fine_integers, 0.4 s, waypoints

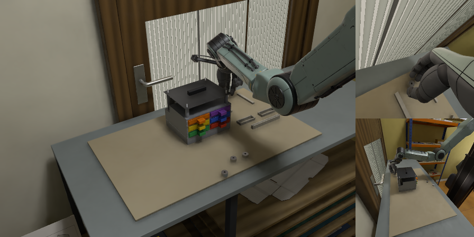R 774 5 33, 0 0 -100, 70 -71 0, 26, tips 19 33 148, 30 78 150, 8 79 150, -13 49 78. Base. Camera -287 491 654, 82 -22 -53, -29 -95 -6
77366,550,3257,-29022,-11955,62,2605,1887,3344,14827,3048,7837,14964,816,7880,15043,-1329,4871,7780,0,0,0

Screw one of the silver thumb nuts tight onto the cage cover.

77355,615,2863,-29022,-11944,56,2618,1892,3344,14807,3059,7792,14963,814,7890,15040,-1331,4818,7954,2,0,0
